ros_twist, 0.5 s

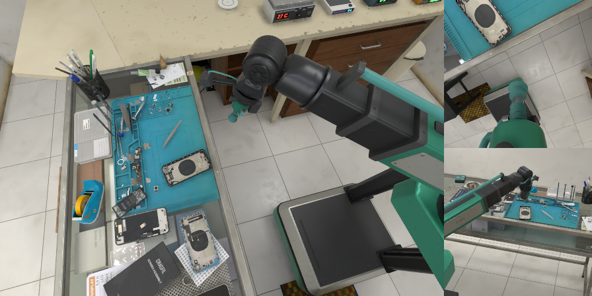R 558 -380 185, 23 -7 -97, -22 -97 2, 40. Camera 669 -93 650, -12 -41 -90, -97 26 1

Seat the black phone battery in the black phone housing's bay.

twist: {linear: {x: 0.209, y: 0.072, z: -0.078}, angular: {x: -0.15, y: -0.03, z: 0.34}}
gripper: {position: 0.040}
